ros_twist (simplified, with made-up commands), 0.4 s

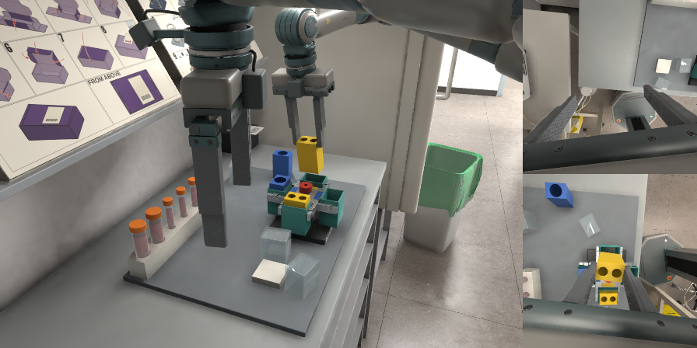R 566 -284 1119, -12 -8 -99, -94 34 8, 49. L 635 204 1231, 0 0 -100, 0 -100 0, 128. Base. Camera 523 620 1484, 15 -88 -45, -99 -16 -2

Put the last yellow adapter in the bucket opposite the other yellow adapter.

right_twist: {linear: {x: -0.011, y: -0.014, z: -0.037}, angular: {x: -0.01, y: 0.01, z: 0.12}}
right_gripper: {position: 0.043}
left_twist: {linear: {x: 0.000, y: -0.001, z: 0.000}, angular: {x: 0.00, y: 0.00, z: 0.00}}
left_gripper: {position: 0.128}
cmd_vel: {linear: {x: 0.000, y: 0.000}, angular: {z: 0.000}}
